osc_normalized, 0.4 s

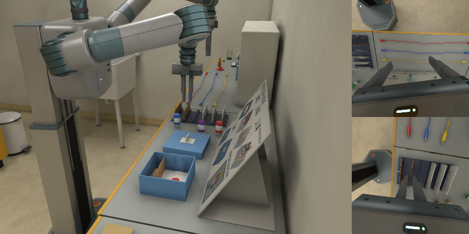R 465 101 89, 0 -1 -100, 98 -18 0, 18. L 561 448 242, 0 0 -100, 0 100 0, 128. Base. Camera 520 -1123 539, -8 91 -40, 100 8 -1

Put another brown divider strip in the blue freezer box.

[-0.002, 0.000, -0.011, 0.000, 0.000, 0.000, 0.72, 0.000, -0.003, 0.001, 0.000, 0.000, 0.000, -1.00, 0.000, 0.000, 0.000]
